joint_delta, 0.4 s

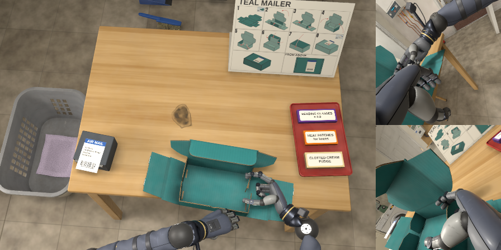R joints -19 24 6 114 96 -43 18, 428 -162 831, 12 99 -10, 99 -13 -10, 71, tips 15 4 124, 24 90 126, 6 90 125, -10 40 67, -21 39 60. L joints 16 20 -63 129 18 -68 9, 295 -89 779, 9 -19 -98, -41 89 -21, 55, tips 15 -12 125, 21 -82 126, 4 -82 126, -12 -82 121, -27 -84 109. Torso joints 627. Base. Camera 95 11 2124, 39 3 -92, 5 -100 -1

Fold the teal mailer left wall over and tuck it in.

R501479508480528490427502t500500500i500500500m496504500r500500500l500500499 L502500501500504499500501t500500500i500500500r500500500l500500500 B500500500
